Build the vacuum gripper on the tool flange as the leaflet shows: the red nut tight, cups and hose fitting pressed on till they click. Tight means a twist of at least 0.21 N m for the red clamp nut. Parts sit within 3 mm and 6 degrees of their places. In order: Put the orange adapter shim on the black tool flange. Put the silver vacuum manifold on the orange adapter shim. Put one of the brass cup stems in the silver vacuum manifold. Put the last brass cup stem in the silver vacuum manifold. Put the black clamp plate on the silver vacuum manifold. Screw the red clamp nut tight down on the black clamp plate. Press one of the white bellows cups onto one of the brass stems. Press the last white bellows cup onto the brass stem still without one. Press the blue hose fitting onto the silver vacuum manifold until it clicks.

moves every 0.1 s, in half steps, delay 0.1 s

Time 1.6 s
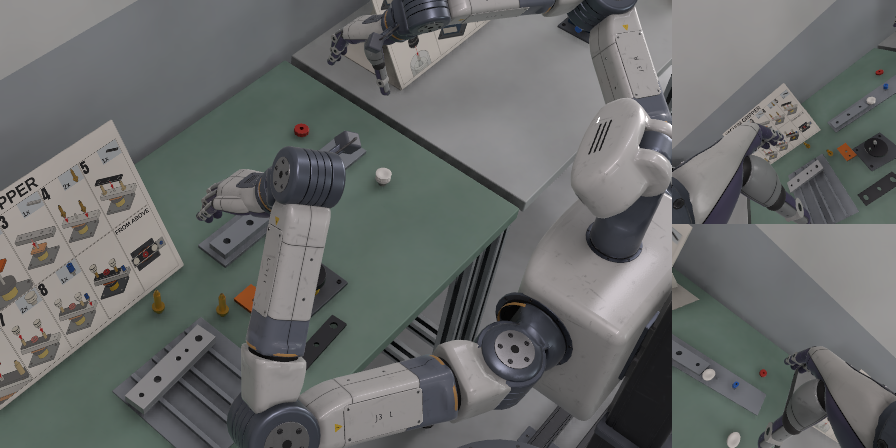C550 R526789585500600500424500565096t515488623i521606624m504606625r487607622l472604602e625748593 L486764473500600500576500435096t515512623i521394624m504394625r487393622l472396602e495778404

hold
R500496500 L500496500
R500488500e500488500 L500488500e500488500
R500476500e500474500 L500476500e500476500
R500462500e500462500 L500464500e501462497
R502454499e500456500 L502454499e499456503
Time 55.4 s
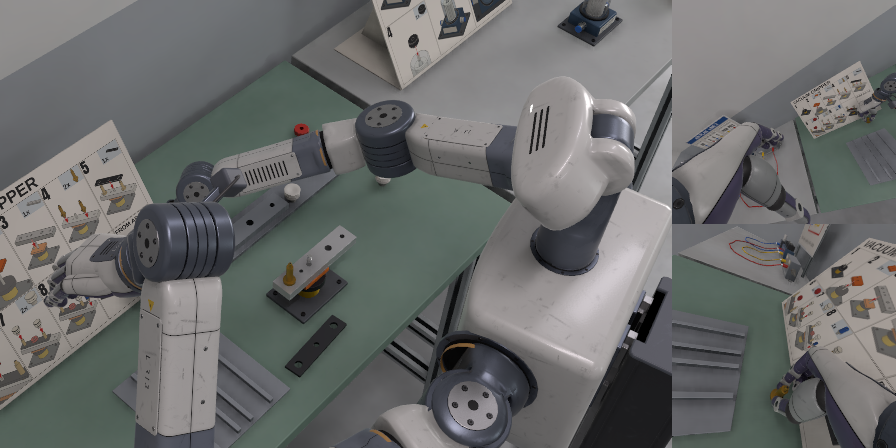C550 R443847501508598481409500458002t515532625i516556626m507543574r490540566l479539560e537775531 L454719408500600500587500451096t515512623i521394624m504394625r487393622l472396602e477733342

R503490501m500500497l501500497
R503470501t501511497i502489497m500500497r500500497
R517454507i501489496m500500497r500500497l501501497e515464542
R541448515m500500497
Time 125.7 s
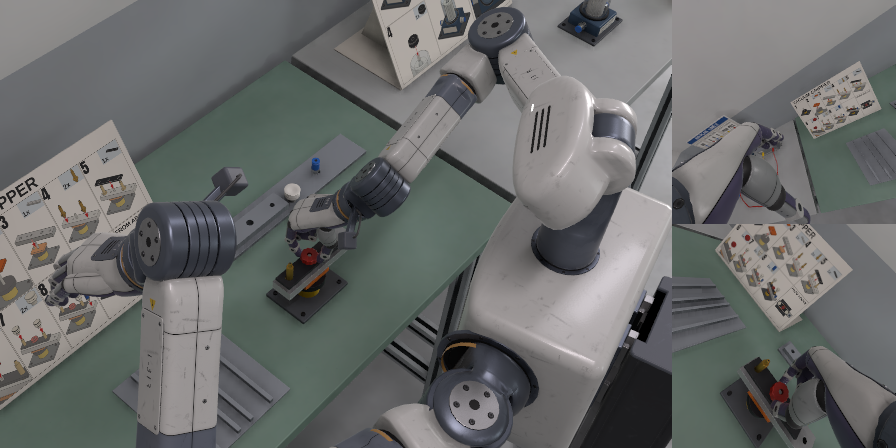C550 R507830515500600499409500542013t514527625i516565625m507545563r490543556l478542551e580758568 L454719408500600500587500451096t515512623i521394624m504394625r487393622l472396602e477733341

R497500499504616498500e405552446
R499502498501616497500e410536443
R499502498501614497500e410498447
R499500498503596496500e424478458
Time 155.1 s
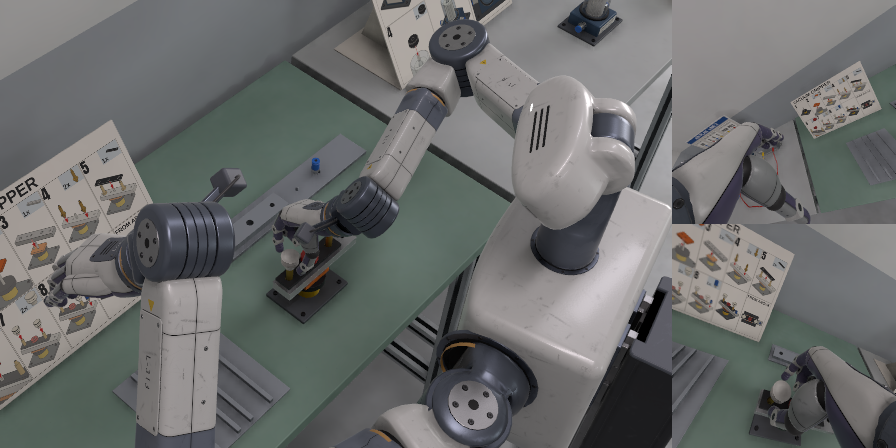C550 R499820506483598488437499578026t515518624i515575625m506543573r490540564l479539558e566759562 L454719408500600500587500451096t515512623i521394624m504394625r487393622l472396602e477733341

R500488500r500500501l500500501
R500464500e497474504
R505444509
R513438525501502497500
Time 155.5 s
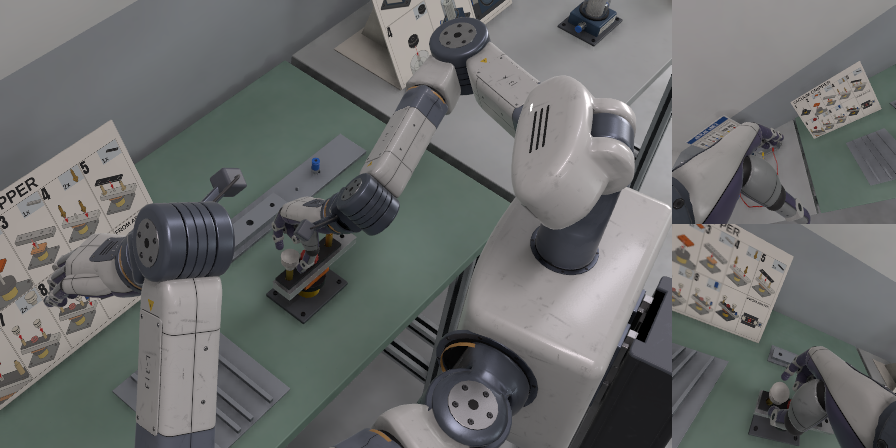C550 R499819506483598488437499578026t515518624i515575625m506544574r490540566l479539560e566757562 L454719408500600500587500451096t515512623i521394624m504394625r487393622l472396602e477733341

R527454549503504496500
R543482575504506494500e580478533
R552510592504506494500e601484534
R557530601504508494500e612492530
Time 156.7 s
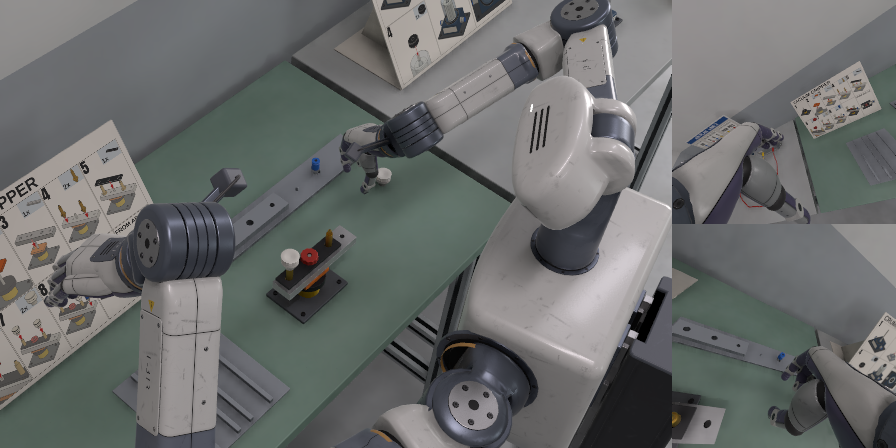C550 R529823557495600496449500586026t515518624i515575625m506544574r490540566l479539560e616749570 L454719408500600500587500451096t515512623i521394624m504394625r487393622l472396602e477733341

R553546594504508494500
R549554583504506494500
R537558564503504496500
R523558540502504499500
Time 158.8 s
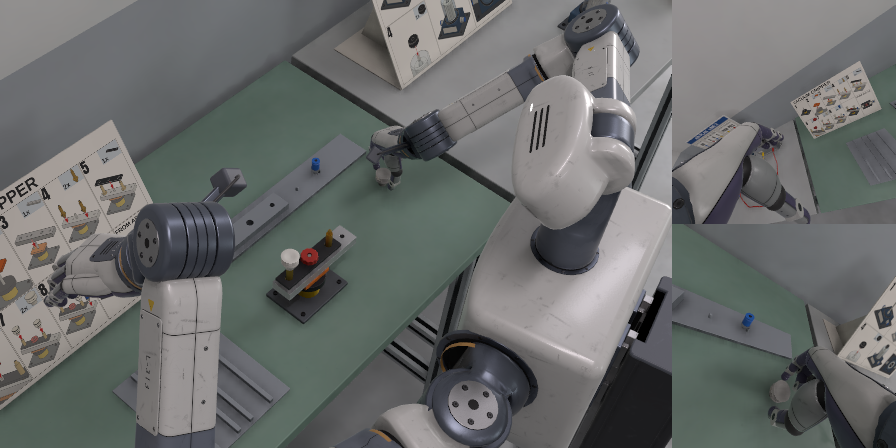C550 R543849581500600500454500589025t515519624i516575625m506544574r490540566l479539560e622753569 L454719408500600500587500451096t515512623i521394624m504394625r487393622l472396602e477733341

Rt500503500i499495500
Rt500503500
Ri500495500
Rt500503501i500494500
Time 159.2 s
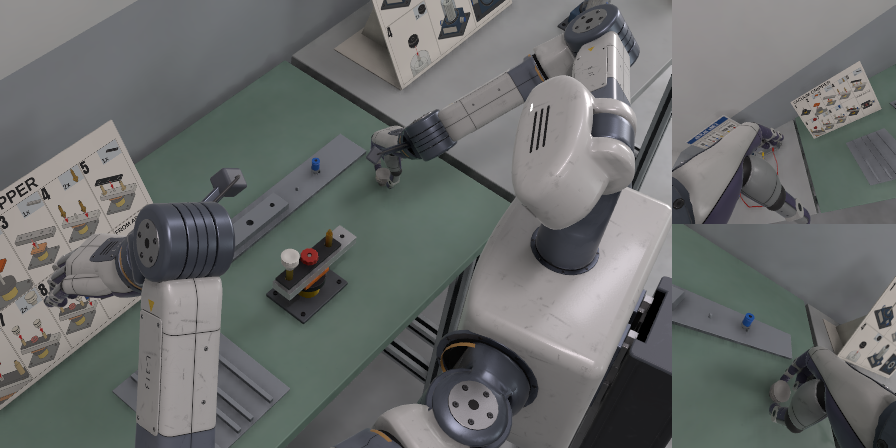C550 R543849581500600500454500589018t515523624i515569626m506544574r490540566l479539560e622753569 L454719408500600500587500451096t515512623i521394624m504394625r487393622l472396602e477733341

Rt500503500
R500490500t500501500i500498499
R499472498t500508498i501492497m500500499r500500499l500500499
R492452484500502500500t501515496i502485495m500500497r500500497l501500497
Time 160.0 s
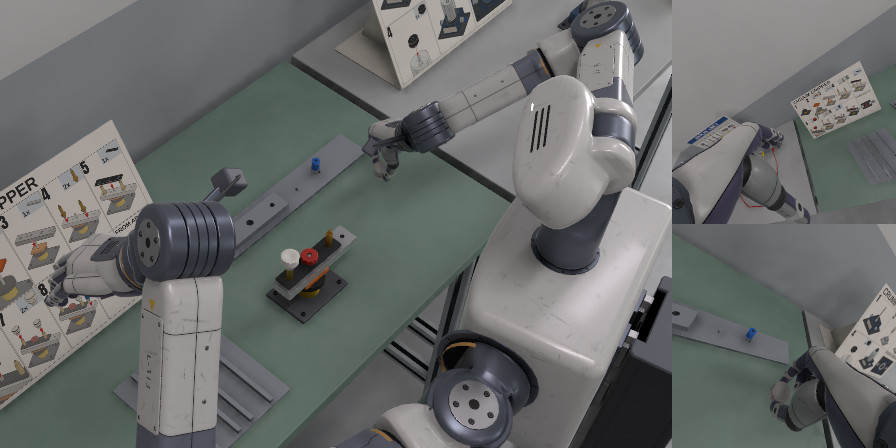C550 R540838574500600500456500590013t515526624i515565625m506544571r490540563l479539557e623751569 L454719408500600500587500451096t515512623i521394624m504394625r487393622l472396602e477733341

R451446401500508500500m500500497r500500497e424496514
R452448403499508498500m500500497r500500497l500500498
R452448403499508498500
R452450403499508498500m500500497r500501497l500501498
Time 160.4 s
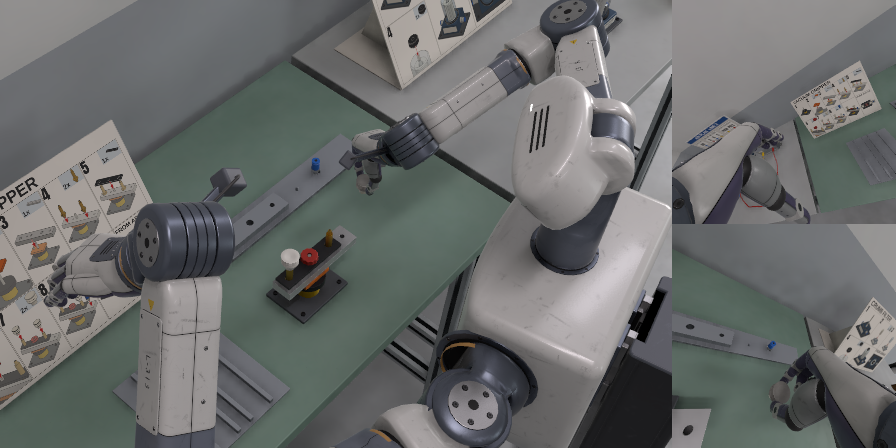C550 R530827555500600500461500592013t515526624i515564625m506544568r491540560l479539554e609751571 L454719408500600500587500451096t515512623i521394624m504394625r487393622l472396602e477733341

R451448401500508500500e384498492
R454454407500506500500m500500497l500501499e384496484
R458462414499504498500e391496477
R467482432499504498500m500501498r499501499l500501499
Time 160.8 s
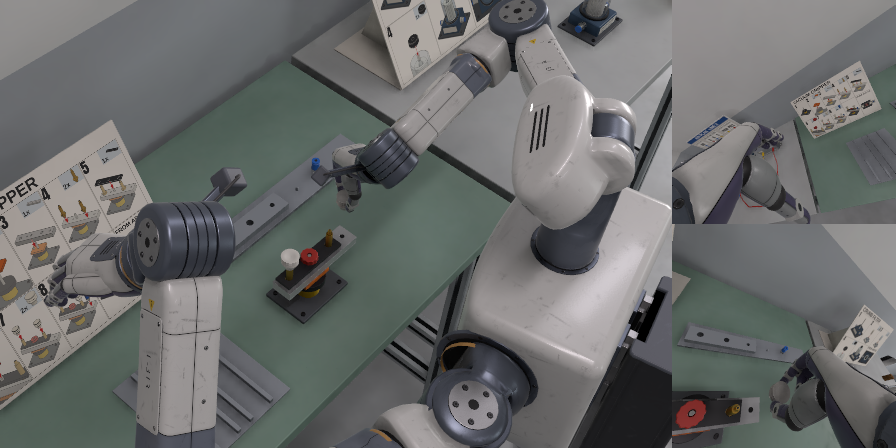C550 R521817535500600500466500594013t515526624i515564625m506544565r491541557l479540552e586751570 L454719408500600500587500451096t515512623i521394624m504394625r487393622l472396602e477733341

R479504455
R490516476
hold
R499504498r500502499l500501500
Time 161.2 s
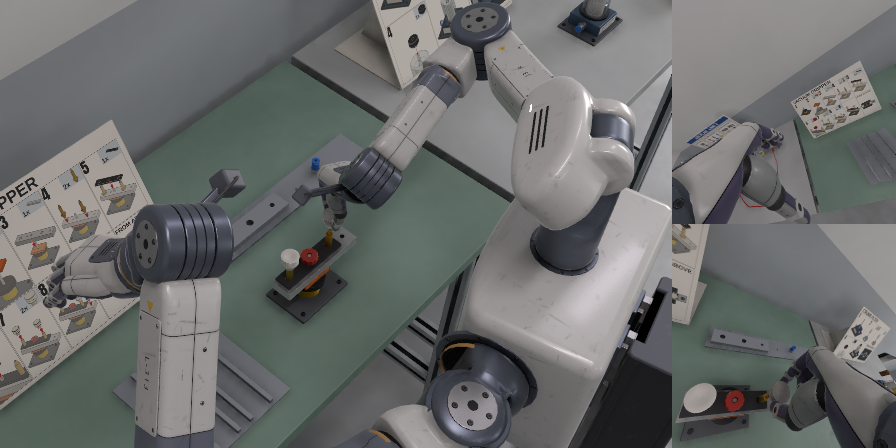C550 R516816525500600500467500595014t515526624i515564625m506545563r490542556l479541551e573753566 L454719408500600500587500451096t515512623i521394624m504394625r487393622l472396602e477733341

hold
hold
R499502503494500501500
R500508504489500501500
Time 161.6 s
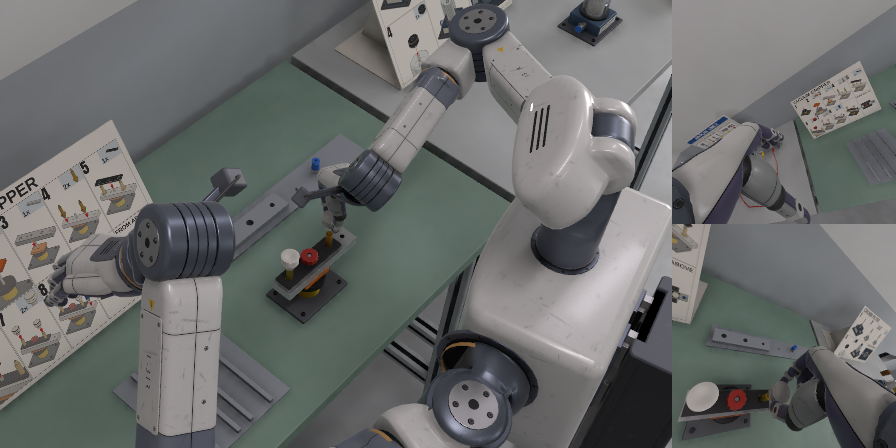C550 R516816524500600500467500595014t515526624i515564625m506545563r490543556l478542551e573754566 L454719408500600500587500451096t515512623i521394624m504394625r487393622l472396602e477733341

R501516506
R502520504497500499500
R500514500
hold
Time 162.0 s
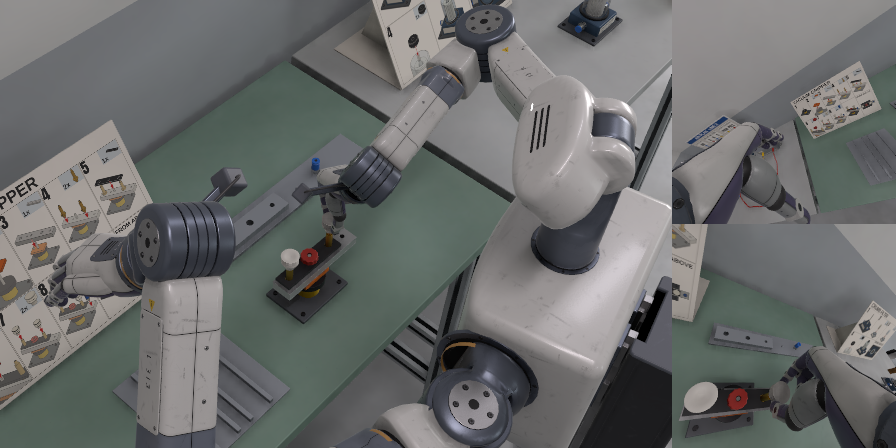C550 R516819525500600495467505594014t515526624i515564625m506545563r490543556l478542551e576755567 L454719408500600500587500451096t515512623i521394624m504394625r487393622l472396602e477733341

hold
hold
hold
R500506500
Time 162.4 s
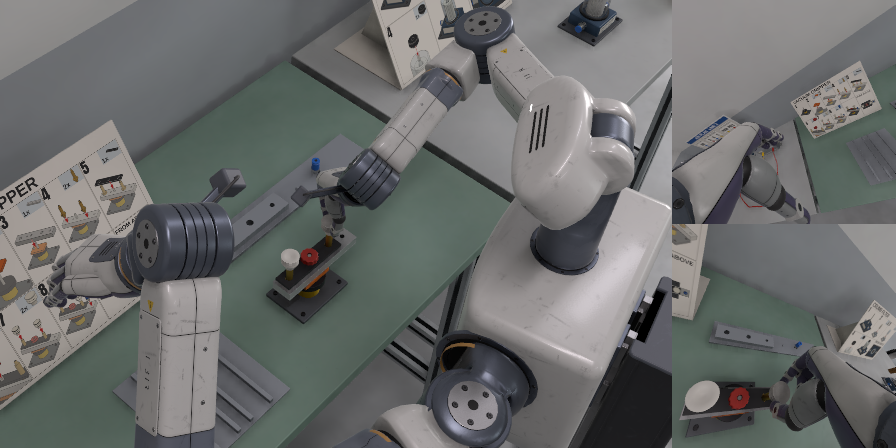C550 R516819525501600495467505594014t515526624i515564625m506545563r490543556l478542551e575755566 L454719408500600500587500451096t515512623i521394624m504394625r487393622l472396602e477733341

R500510500
R500512500
R500512500
hold
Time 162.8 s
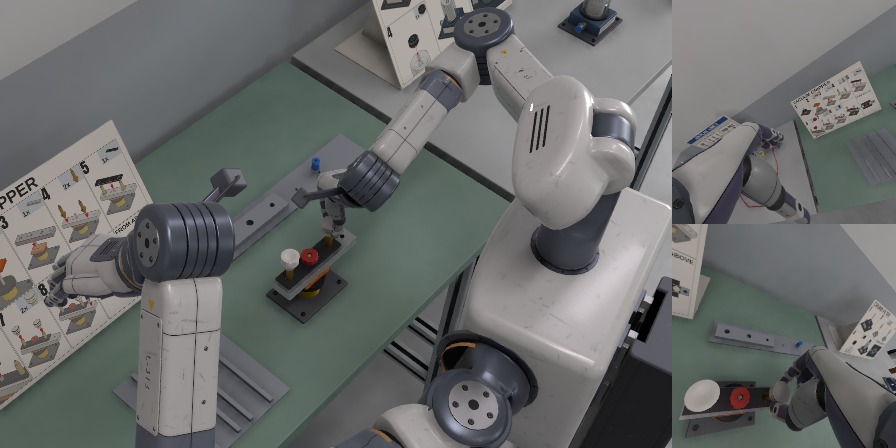C550 R516820525500600495467505594014t515526624i515564625m506545563r490543556l478542551e575756566 L454719408500600500587500451096t515512623i521394624m504394625r487393622l472396602e477733341

hold
hold
R500502500
R500494500
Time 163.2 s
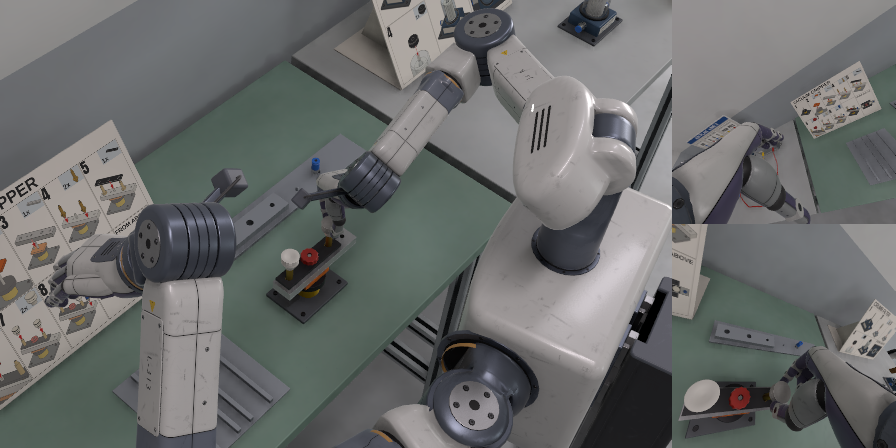C550 R516821525500600495467505594014t515526624i515564625m506545563r490543556l478542551e575756566 L454719408500600500587500451096t515512623i521394624m504394625r487393622l472396602e477733341

R500494500
hold
hold
hold
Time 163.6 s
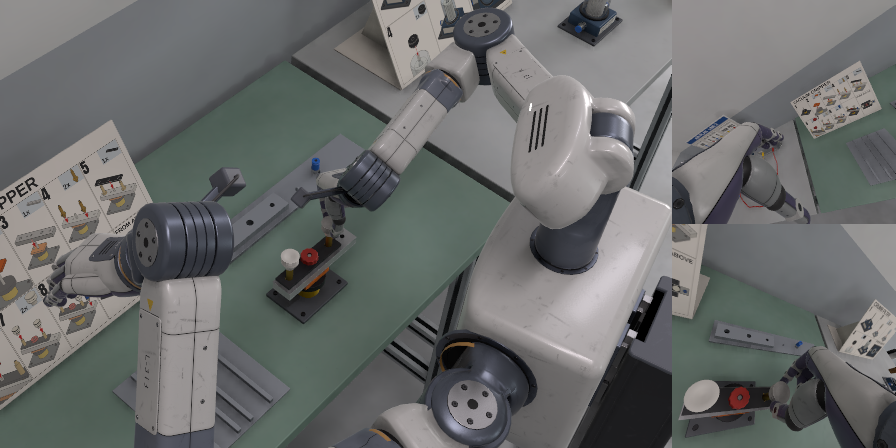C550 R516820525501600495467505594014t515526624i515564625m506545563r490543556l478542551e575756566 L454719408500600500587500451096t515512623i521394624m504394625r487393622l472396602e477733341

Rt501510498i502490498
Rt499500500i500499500
Rt500498500i500502500
Rt500496500i500504500
Rt500493500i500508500m500500502r500499502l500499501
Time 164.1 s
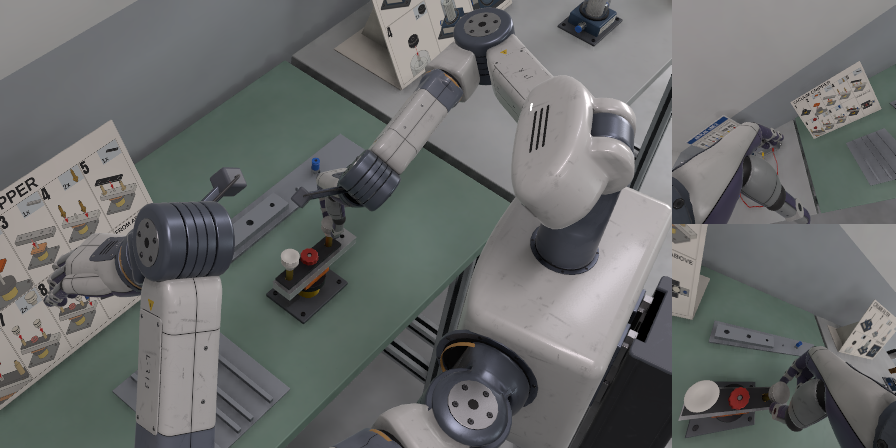C550 R516820525500600495467505594017t515524624i515566626m506545563r490543556l478542551e575756566 L454719408500600500587500451096t515512623i521394624m504394625r487393622l472396602e477733341

Ri500508500m500499507r500496503l501498505
Rt500498500i500505500m500498507r500499505l500499503
Rm500499508r500499503l501498506
Rm500500505r500501505
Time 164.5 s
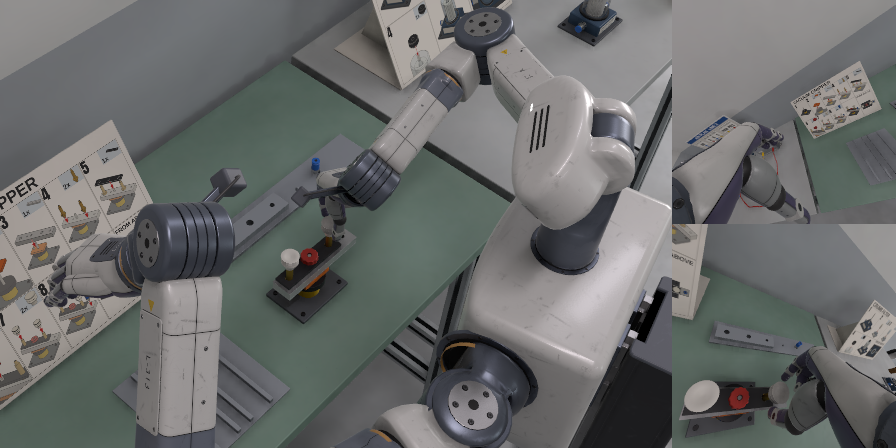C550 R516820525500600495467505594026t515518624i515574626m506543569r490541560l478540555e575756566 L454719408500600500587500451096t515512623i521394624m504394625r487393622l472396602e477733341

Rm500500504r500499505
Rr500499505l500500502
Rr500500502
Rr500500501l500500501
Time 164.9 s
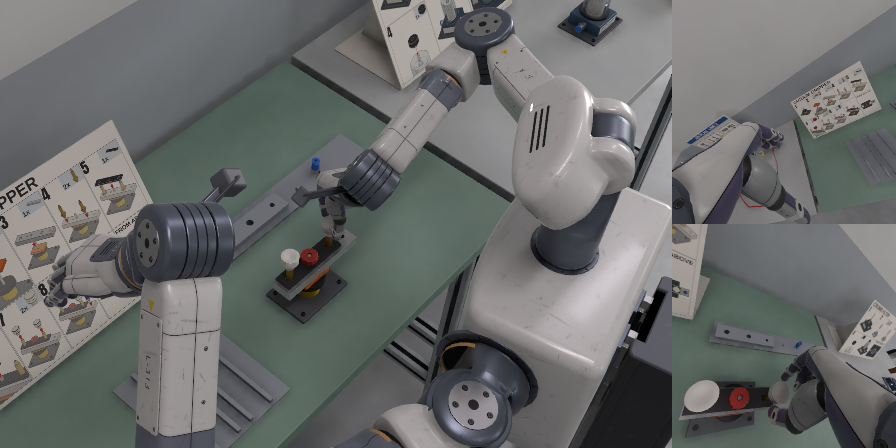C550 R516820525500600495467505594024t515519624i515574626m506543574r490540565l479539559e575756566 L454719408500600500587500451096t515512623i521394624m504394625r487393622l472396602e477733341

hold
R500488500
R501468502e502480504
R498456514e510470506
R497462533
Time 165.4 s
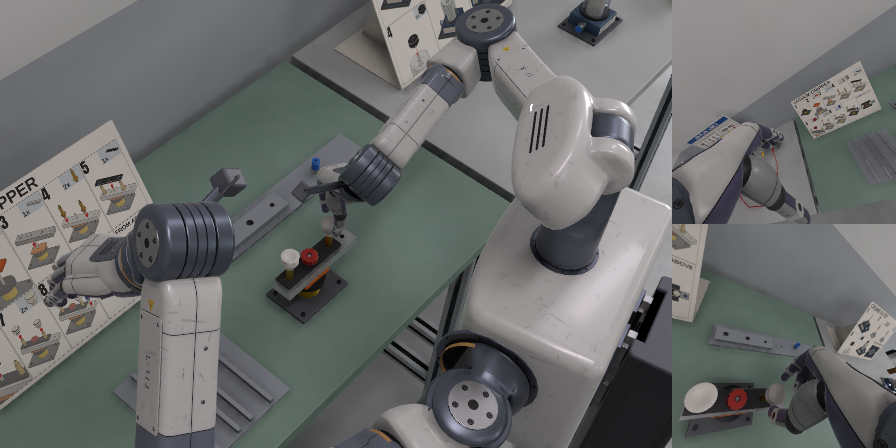C550 R516816525500600495467505594024t515519624i515574626m506543574r490540566l479539559e576754567 L454719408500600500587500451096t515512623i521394624m504394625r487393622l472396602e477733341

R494482562
R492508590502500499500
R491526608503500501500
R491536613503500501500e557498511
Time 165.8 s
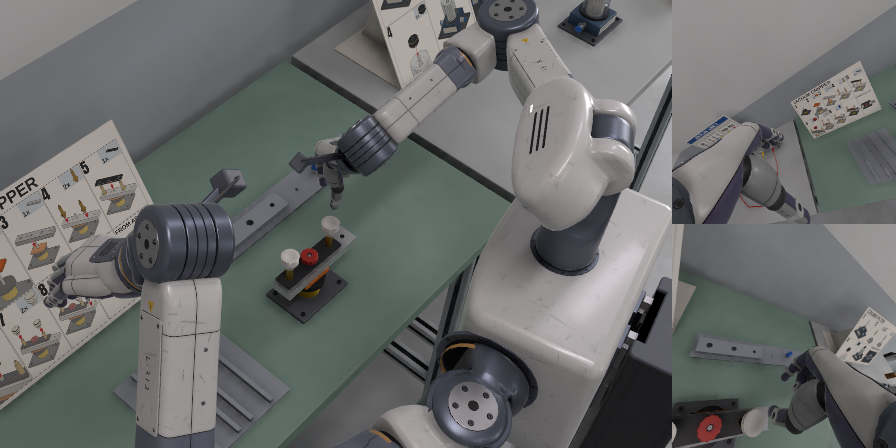C550 R514814539501600496467504594024t515519624i515574626m506543574r490540566l479539559e584750569 L454719408500600500587500451096t515512623i521394624m504394625r487393622l472396602e477733341

R490540611503500501500
R489540609504500503500
R489544609505500502500
R489544609
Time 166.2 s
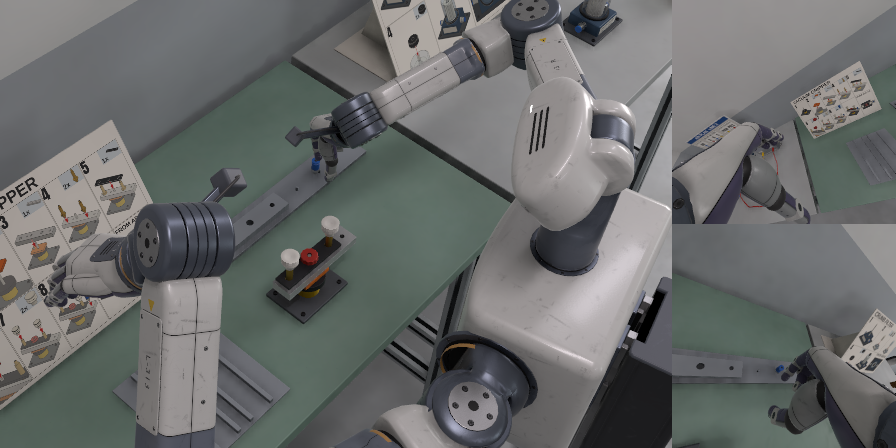C550 R512822562500600497467503594024t515519624i515574626m506543574r490540566l479539559e594751571 L454719408500600500587500451096t515512623i521394624m504394625r487393622l472396602e477733341

R490550602503500501500e509508500
R491556588
R494558562503500501500
R497556533
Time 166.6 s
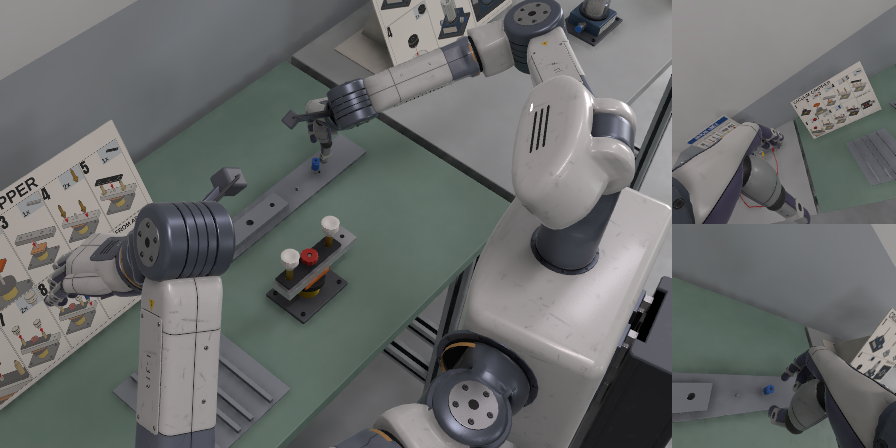C550 R511832581500600499467501594024t515519624i515574626m506543574r490540566l479539559e596753571 L454719408500600500587500451096t515512623i521394624m504394625r487393622l472396602e477733341

R498540514
R500522504
hold
hold
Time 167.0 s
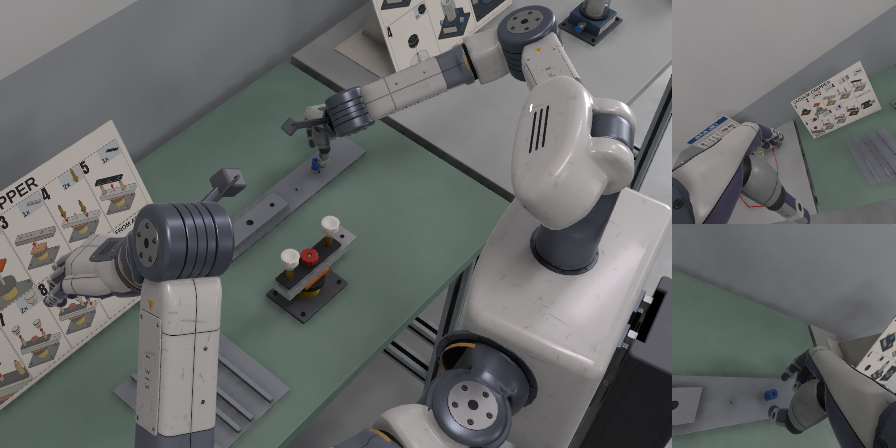C550 R510839584500600500467501594024t515519624i515574626m506543574r490540566l479539559e594756570 L454719408500600500587500451096t515512623i521394624m504394625r487393622l472396602e477733341

hold
R498516501t500504499i500495499
R498532501t502517497i502483496m500500498r500500498l500500499
R498540501t500504499i500495499m500501500r500500501l501500500
R500532500t501517496i502484496m500500498r500500499l500500498
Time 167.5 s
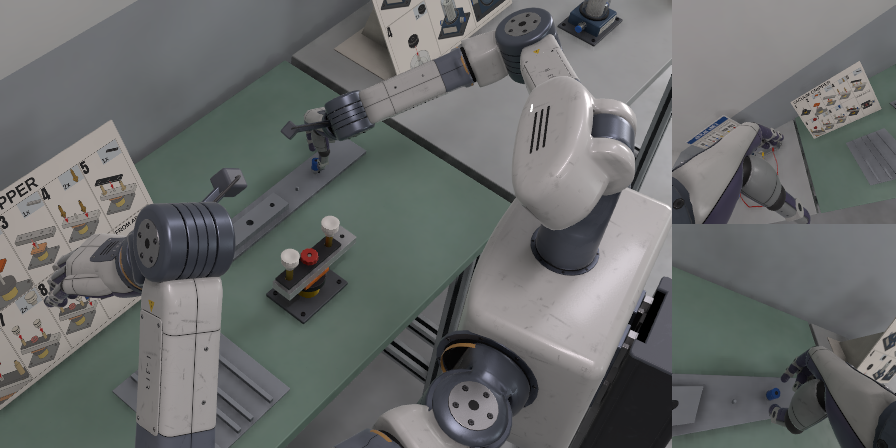C550 R510842584500600500467500595017t515524623i516569625m506543574r490540565l478539559e593758570 L454719408500600500587500451096t515512623i521394624m504394625r487393622l472396602e477733341

R500518500503500501500t499495502i499506502m500500501r500500501l500500501
Rt501507499i501493499m500500499r500500499l500500499
Rt499491502i498510502m500500502r500500501l500500501
Ri499506501
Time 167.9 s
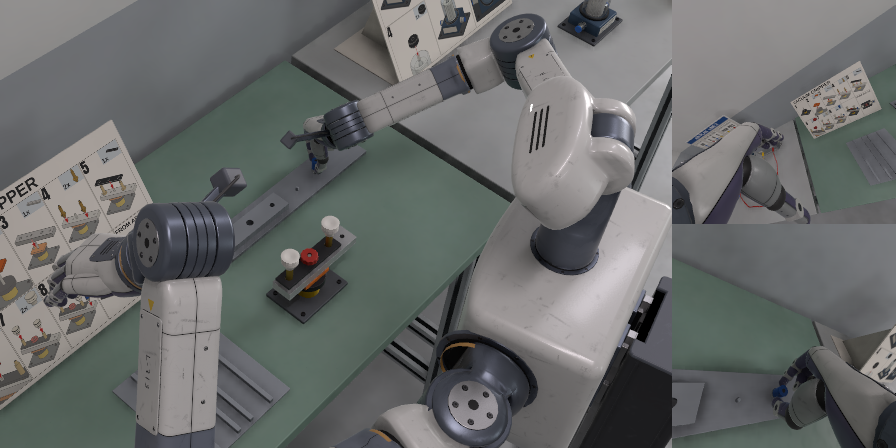C550 R510846585500600501467499594009t515530623i516564624m507543573r490540565l478539559e592760569 L454719408500600500587500451096t515512623i521394624m504394625r487393622l472396602e477733341

hold
Rt500497501
Rt501505500i500496500
hold
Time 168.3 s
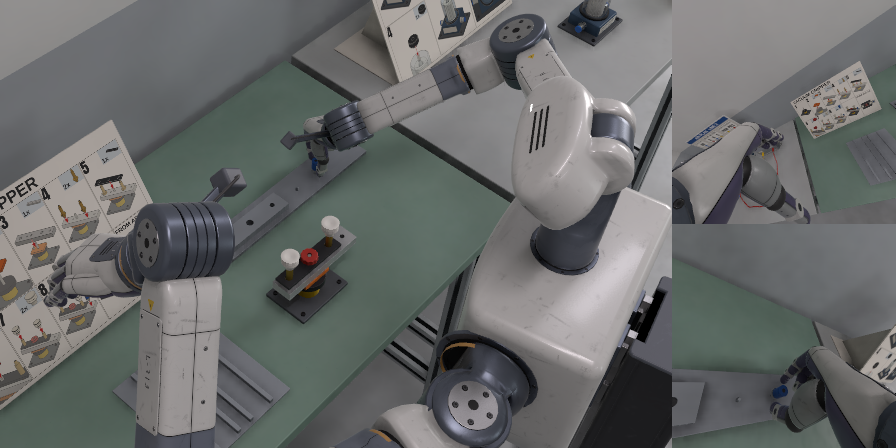C550 R510846585500600501467499594017t514524624i515569625m507543574r490540566l478539559e592760569 L454719408500600500587500451096t515512623i521394624m504394625r487393622l472396602e477733341

Rt500506500i500496500
Rt500504500i500496500
Rt500503500i500496500
Rt500503500i500496500
